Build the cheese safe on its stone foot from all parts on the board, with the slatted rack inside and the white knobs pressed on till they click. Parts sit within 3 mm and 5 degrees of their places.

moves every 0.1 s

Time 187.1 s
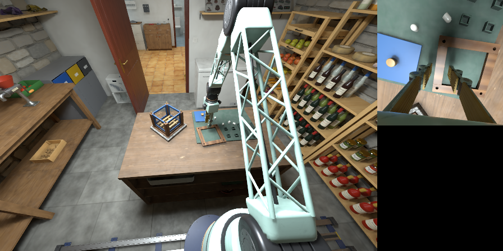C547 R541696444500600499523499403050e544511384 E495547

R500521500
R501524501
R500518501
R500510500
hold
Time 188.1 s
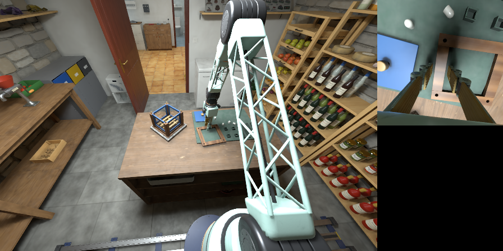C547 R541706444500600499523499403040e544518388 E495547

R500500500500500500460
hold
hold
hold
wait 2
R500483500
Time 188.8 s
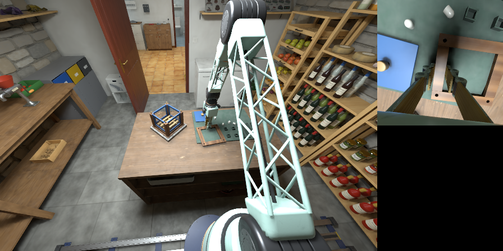C547 R541706444500600499523499403031e544518388 E495547

R499466500500501500500
R497451500
R494448502499502500500
R490446502498504500500
R487445503499505500500
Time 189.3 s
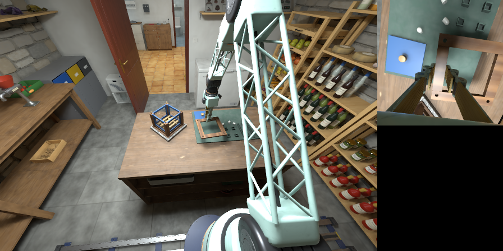C547 R538679445500600501518501402031e543501377 E495547

R482448505499506500500
R477450506498508500500
R470455508499510500500
R464460511499512500500
R458466511499514500500
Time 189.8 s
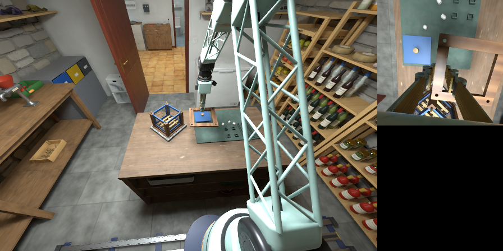C547 R523655449501600500500500400031e536489366 E495547

R454472512500516500500
R450479513500517501500
R449484514500518501500
R448489515500518501500
R447492514500518501500
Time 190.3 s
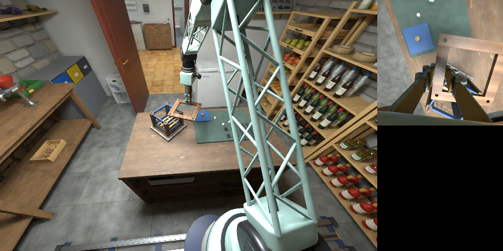C547 R496645456501600499467499406031e521490364 E495547

R446496514501518501500
R446501514501518501500
R448508513501518501500
R453517512501516502500
R467524509501511502500
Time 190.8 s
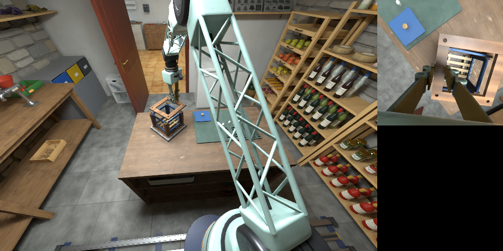C547 R469649462501600499438500421031e506501369 E495547

R483526505501506502500
R495517502
R500506501
hold
hold
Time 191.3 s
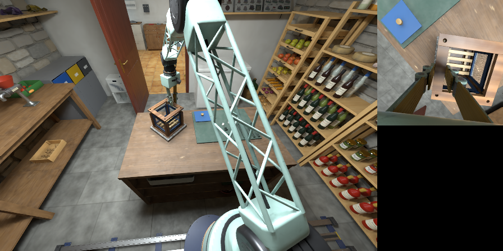C547 R467655463500600500436500423031e503506371 E495547

hold
hold
R500501500
R500503500499500501500
R500504500
R500505500
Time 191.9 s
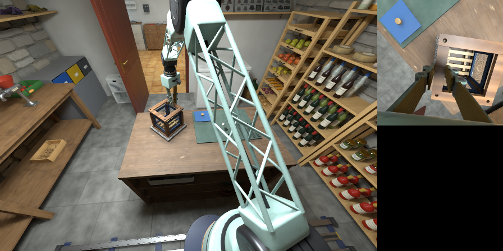C547 R467656463499600499436499423031e503506372 E495547

R500505500
R500505500
R500505500
R500505500
R500505500
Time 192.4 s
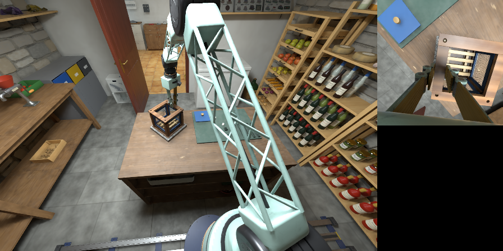C547 R467659463499600499436499423031e503508373 E495547

R500505499
R500505499
R500505500
R500505500
R500505500
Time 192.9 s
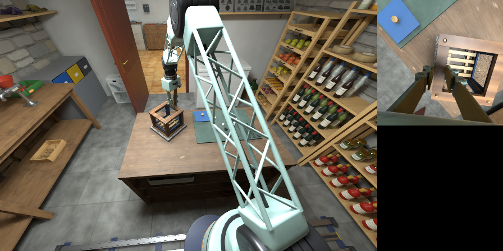C547 R467662463499600499436499423031e502509374 E495547

R500504500
hold
hold
R500500500
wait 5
R500500500500500500511
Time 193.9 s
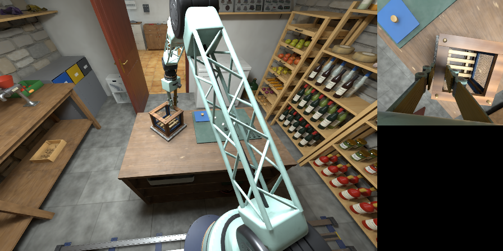C547 R467663463499600499436499423031e502510374 E495547

hold
hold
hold
hold
hold
R501485500
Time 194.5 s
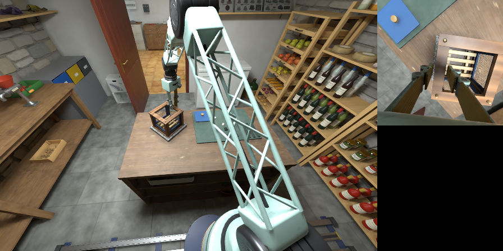C547 R467662463499600499436499423042e502510374 E495547

R504470501500500500496
R517463502500499500500
R532471503
R545488505499499500500
R552503505499499500500
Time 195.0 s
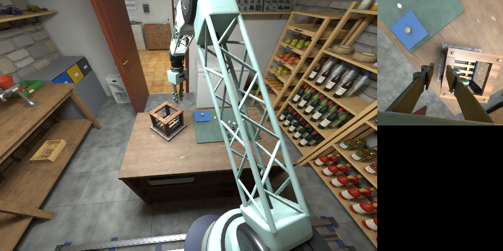C547 R481649465499600500437499422038e510501371 E495547

R552516506499498500500
R550521505
R549522505500499499500
R549525505500499498500
R548526505500498499500
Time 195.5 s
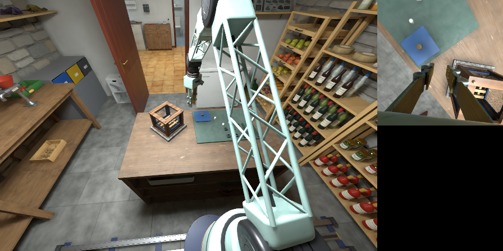C547 R508661468499600499439498421038e525504377 E495547

R547526504501498499500
R547526505
R547528505501499499500
R547528505
R547527505501499499500
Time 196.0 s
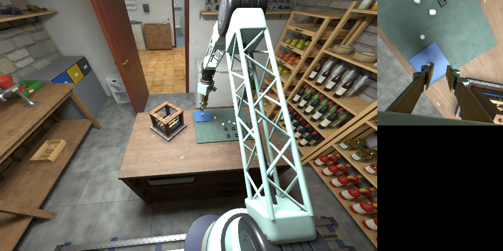C547 R531674470499600499441498419038e540511383 E495547

R546527504501499499500
R546528505501498499500
R546527505
R545526505500499498500
R538522503
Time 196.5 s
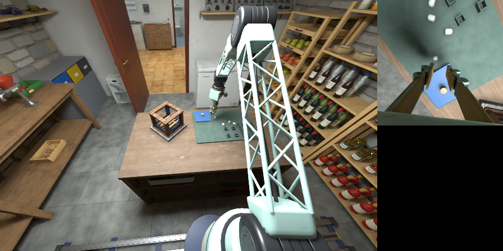C547 R555689473499600499443498418038e554521390 E495547

R528517502501499499500
R515508502
R505502501
hold
hold
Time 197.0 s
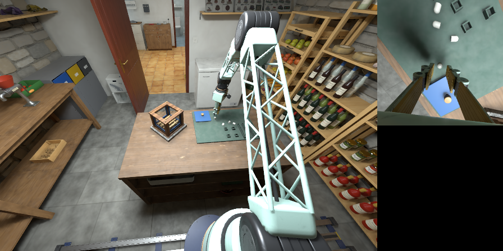C547 R563693474499600500444499417038e559525392 E495547

R500512500500495499500
R499525500500491499500
R499531500
R500526500
R500514500501500500500
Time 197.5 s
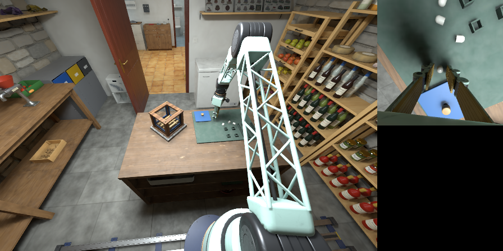C547 R563704474500600499451499413038e559532395 E495547

R500506500
hold
R500500500501500500462
R500500500
hold
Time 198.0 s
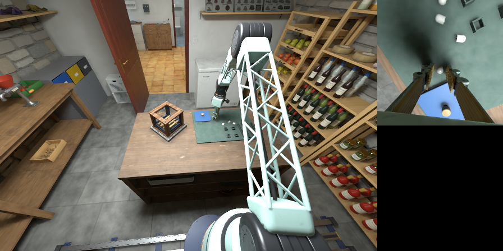C547 R563705474500600500451500413038e559533396 E495547

hold
hold
hold
hold
hold
R499484500
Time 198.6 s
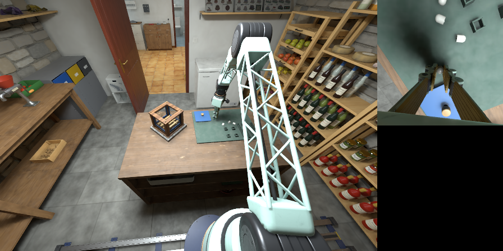C547 R563705474500600500451500413018e559532395 E495547

R498467500
R491453497
R482452494499499500500
R471454491
R464457489
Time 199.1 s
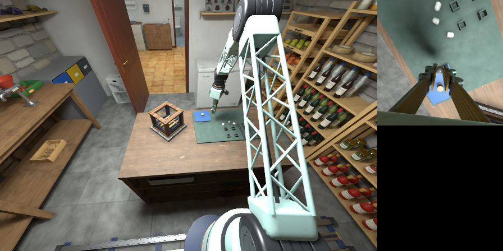C547 R556683472500600502452501412018e554516387 E495547

R459464489498499500500
R456468488498498500500
R454471486
R452473485499498501500
R451476485
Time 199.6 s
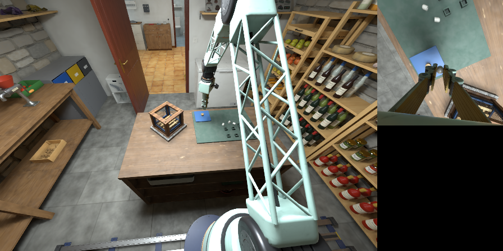C547 R530665464501600501454502411018e540502377 E495547

R451478485498499501500
R450479486499499501500
R450480486499498501500
R449481485
R449483484499498501500
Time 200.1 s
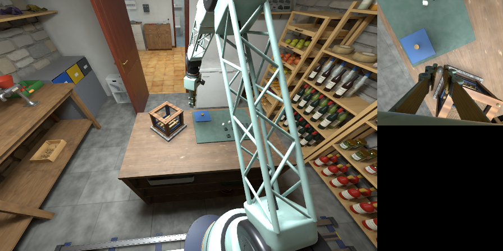C547 R506655457501600501456501410018e525494368 E495547

R448487484
R450492485499499501500
R461503489499499501500
R474512493
R488511497
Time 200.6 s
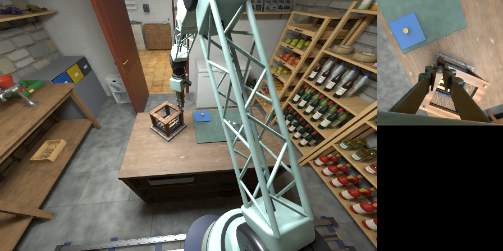C547 R483654449502600500458501409018e512493364 E495547

R497504499
hold
hold
hold
R500501500
R500503500
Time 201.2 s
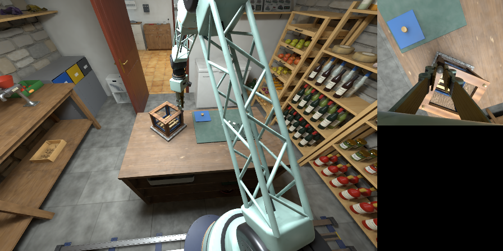C547 R483654450500600500458500409018e512493365 E495547

R500503500
R499503500
R499504500
R500505500
R500505500
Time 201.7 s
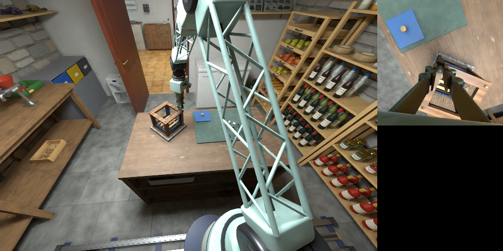C547 R483657450500600500458500409018e511495365 E495547

R500504500
R500504500
R500504500
hold
R500501500
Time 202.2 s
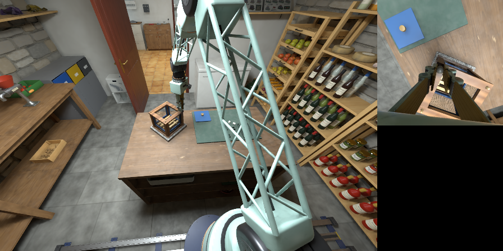C547 R483659450500600500458500409018e511496366 E495547

hold
hold
R500503500
R500505500
R500508500
R500510500
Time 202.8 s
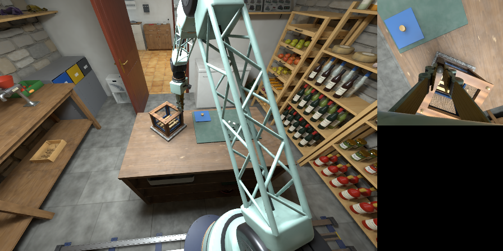C547 R483659450500600500458500409018e511496367 E495547

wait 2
R500506500
R500503500500500500511
R500501500
R500499500
hold
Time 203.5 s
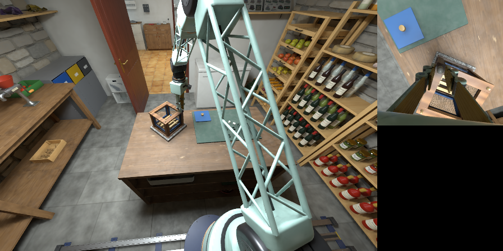C547 R483659449500600500458500409030e511496366 E495547

hold
hold
hold
hold
R500485500
R503470500500500500508
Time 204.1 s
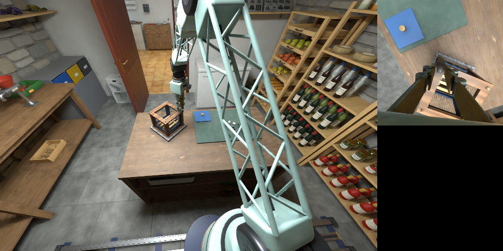C547 R483657449500600500458500409030e511495365 E495547

R518466500500501500500
R534477502499502500500
R547494503499504500500
R552505503499504500500
R552514503500504500500
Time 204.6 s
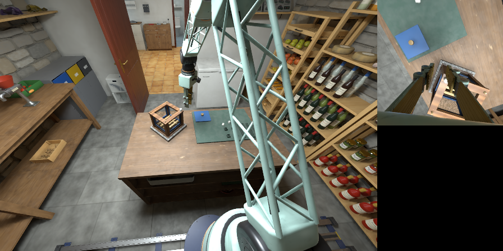C547 R501648451500600500454500411038e523488363 E495547

R552518504500504500500
R551519503500504499500
R551520503500504499500
R549522503500504499500
R549522503500504499500
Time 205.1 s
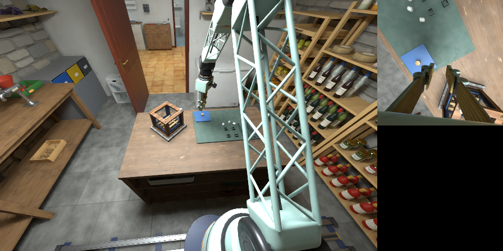C547 R528658453499600500447499415038e538492369 E495547

R549523503500504498500
R549523503501504498500
R549523502501504499500
R549524503501504499500
R548523502500504499500
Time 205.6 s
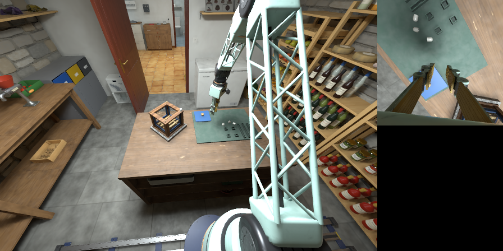C547 R552669454499600500442499419038e554499375 E495547

R548524502500504499500
R548523503501504498500
R549524503501504498500
R548524503501504499500
R549524503501503499500
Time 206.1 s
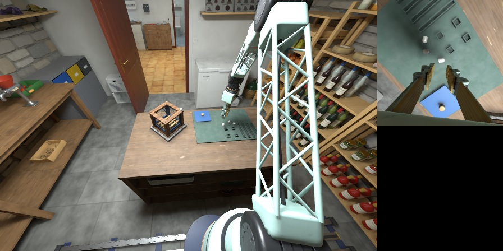C547 R580684456499600499435499424038e570509381 E495547

R548523503501503499500
R546522503501504499500
R539519503501504498500
R529514502
R515507501501501498500
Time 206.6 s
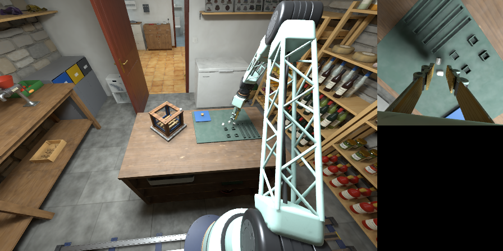C547 R602694457499600500431499428038e585519385 E495547

R505502500
hold
hold
R500513500
R500525501
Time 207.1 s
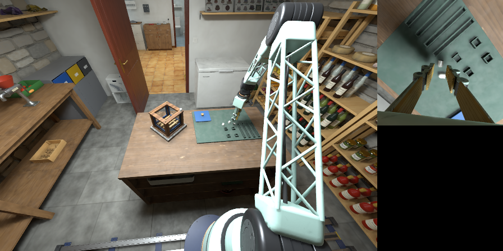C547 R603696457500600500431500428038e586520386 E495547

R500529501
R500521501
R500510499
hold
hold
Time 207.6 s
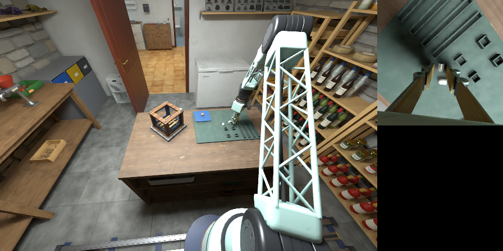C547 R603706457500600500431500428038e586527388 E495547

R500499500500500500462
hold
hold
hold
hold
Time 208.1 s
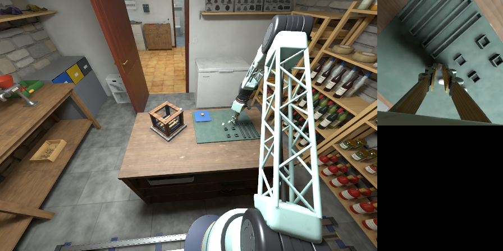C547 R603706457500600500431500428019e586527389 E495547

hold
hold
hold
R500484500
R497468501500500501500
R486457502500498504500
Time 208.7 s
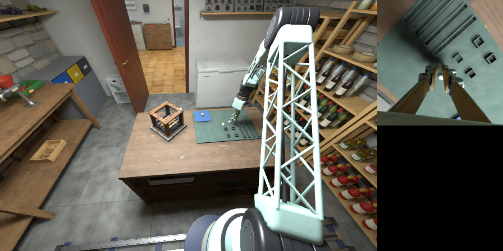C547 R603699458500600501431500428018e586522386 E495547

R473459504499495508500
R460465505498493512500
R453470506498492516500
R449477508499492518500
R447479508500492519500
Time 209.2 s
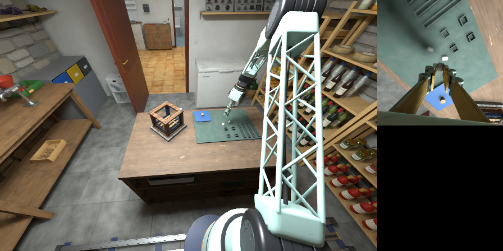C547 R583681460481598498441487420018e581513382 E495547

R446480507501492519500
R446481507502491519500
R446483508502491520500
R446484508503492520500
R445485508503493520500
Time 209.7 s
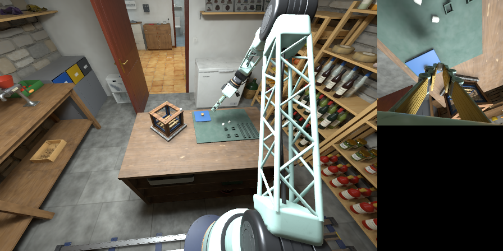C547 R551670464451587495462474411018e577515384 E495547

R444485507504493520500
R445486508504493520500
R445487508504493520500
R445487508505494520500
R444487508506494521500
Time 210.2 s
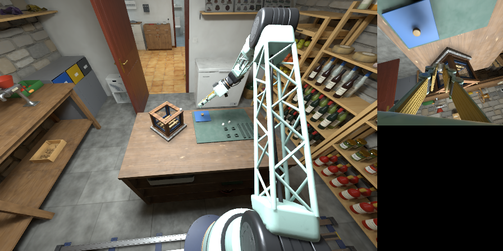C547 R522663468427568493483472406018e572522389 E495547

R445487507506495521500
R445489507506495520500
R445489508506496520500
R445489508507496520500
R444489508507497521500
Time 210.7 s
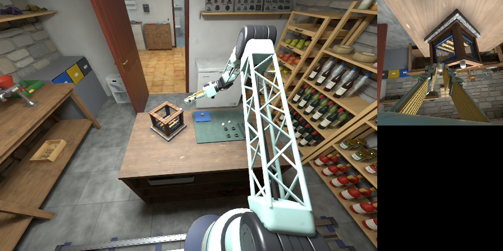C547 R493656472410543491500480402018e564534396 E495547

R444491507507498520500
R444492508507498520500
R444493508508499520500
R444497507508500521500
R447501507507500520500
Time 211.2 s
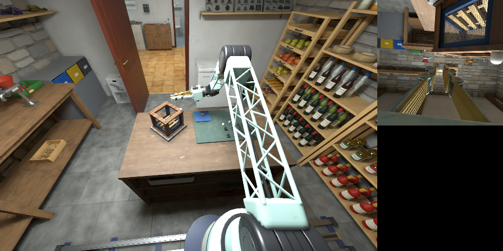C547 R467652476402517490509493401018e550552403 E495547

R460510506505501516500
R474516503504501511500
R488512501
hold
R500501499500501500500
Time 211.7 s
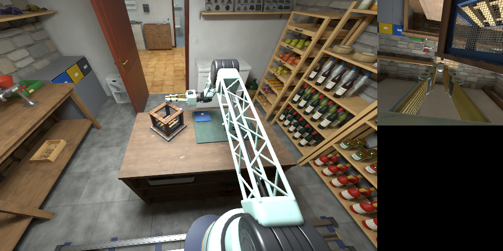C547 R454656477400501491509500400018e543568407 E495547

hold
R499501500
R499503499
R499505499
R500505500
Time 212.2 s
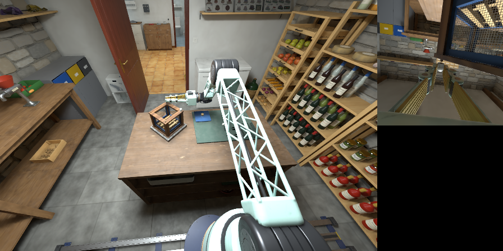C547 R454658477400501491509500400018e543568407 E495547

R500505500
R500505500
R500504500
R500504500
R500504500
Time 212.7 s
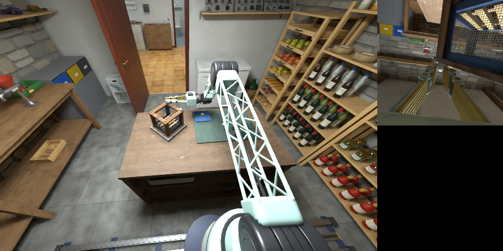C547 R454660477400501491509500400018e543570407 E495547

R500503500
hold
hold
R500503500
R500506500
R500508500
